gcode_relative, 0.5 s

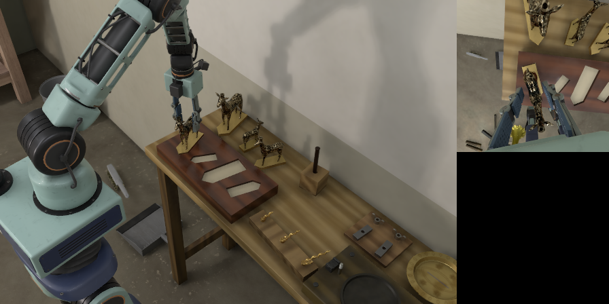R 494 127 124, 1 -1 -100, 27 -96 1, 49. Base. Camera -243 -759 1081, 52 50 -69, 69 -72 0

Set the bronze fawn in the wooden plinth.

G91 G1 X39.3 Y-32.5 Z38.5 A0.1 B-0.1 C-10.2 S45.9
